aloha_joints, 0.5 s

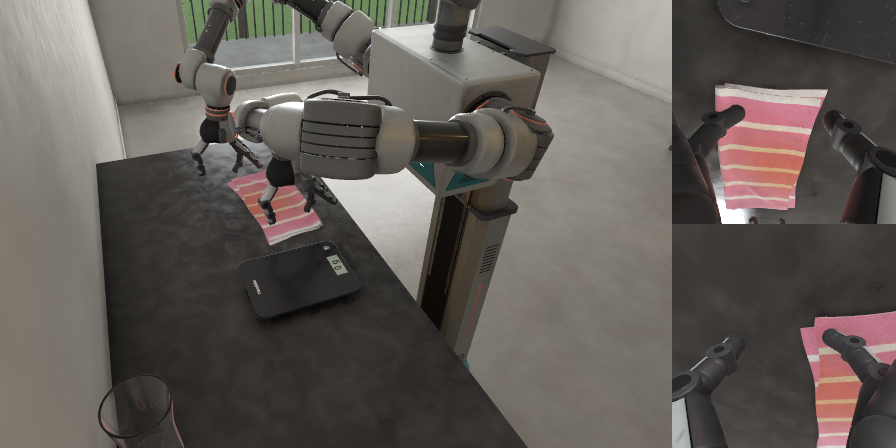R joints -49 137 25 110 -74 47 46, 491 -304 45, 10 0 -100, -100 0 -10, 69, tips 0 -45 145, 23 103 129, 0 42 147, -23 103 129. L joints 107 12 -110 105 -76 70 95, 396 -9 76, -2 0 -100, 99 12 -2, 69, tips 0 45 145, 23 -100 131, 0 -42 146, -23 -102 129. Torso joints 716. Base. Camera 666 815 699, -34 -72 -60, -91 40 3
[1.869, 0.201, -1.919, 1.838, -1.328, 1.223, 1.662, 0.55, 0.000, 0.045, 0.145, 0.023, -0.100, 0.131, 0.000, -0.042, 0.146, -0.023, -0.102, 0.129, -0.847, 2.387, 0.436, 1.926, -1.290, 0.823, 0.804, 0.55, 0.000, -0.045, 0.145, 0.023, 0.103, 0.129, 0.000, 0.042, 0.147, -0.023, 0.103, 0.129, 0.716, 0.000, 0.000, 0.000]

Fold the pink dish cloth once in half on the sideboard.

[1.943, 0.238, -1.849, 1.857, -1.239, 1.302, 1.642, 0.55, 0.000, 0.045, 0.145, 0.023, -0.103, 0.128, 0.000, -0.043, 0.147, -0.023, -0.102, 0.129, -0.806, 2.374, 0.419, 1.979, -1.305, 0.829, 0.833, 0.56, 0.000, -0.045, 0.145, 0.023, 0.102, 0.129, 0.000, 0.043, 0.147, -0.023, 0.103, 0.129, 0.716, 0.000, 0.000, 0.000]
